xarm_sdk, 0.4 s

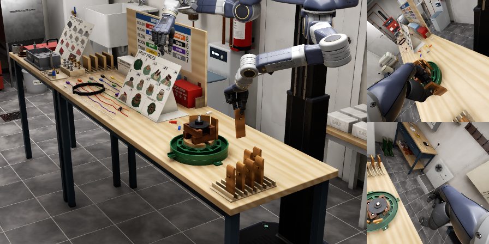R 500 -211 433, 0 0 -100, 86 50 0, 28, tips 15 17 125, 15 77 125, 6 44 74, -10 40 66, -21 39 60. L 371 118 245, -6 3 -100, 20 98 1, 7, tips 16 -36 124, 24 -58 125, 6 -57 125, -10 -43 55, -22 -42 51. Base. Camera 1618 1647 979, -50 -78 -37, -84 54 -1
right.set_servo_cartesian([500.1, -211.3, 432.8, -179.8, 0.1, 120.3])
right.set_gripper_position(250)
right.move_thumb(15.1, 17.0, 124.5)
right.move_index(14.9, 76.8, 125.0)
right.move_middle(6.0, 43.7, 74.4)
right.move_ring(-9.8, 40.4, 65.9)
right.move_little(-21.5, 39.2, 59.8)
left.set_servo_cartesian([370.5, 117.6, 245.3, 179.2, -3.5, 168.7])
left.set_gripper_position(59)
left.move_thumb(15.7, -35.8, 124.1)
left.move_index(23.8, -58.2, 125.0)
left.move_middle(5.8, -56.7, 125.4)
left.move_ring(-10.0, -43.3, 55.4)
left.move_little(-21.9, -42.0, 50.5)
base.move(0.0, 0.0, 0.0)

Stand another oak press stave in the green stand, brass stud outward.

right.set_servo_cartesian([500.1, -211.2, 432.8, -179.8, 0.1, 120.3])
right.set_gripper_position(248)
right.move_thumb(14.9, 16.8, 124.5)
right.move_index(14.5, 76.4, 125.0)
right.move_middle(5.9, 43.3, 74.7)
right.move_little(-21.3, 39.2, 59.9)
left.set_servo_cartesian([369.8, 58.5, 222.2, 178.9, -4.0, 194.9])
left.set_gripper_position(0)
left.move_thumb(17.2, -55.4, 116.3)
left.move_index(21.7, -49.1, 121.3)
left.move_middle(5.3, -45.2, 119.5)
left.move_ring(-10.2, -43.6, 55.2)
left.move_little(-21.5, -42.0, 50.5)
base.move(0.0, 0.1, 0.0)
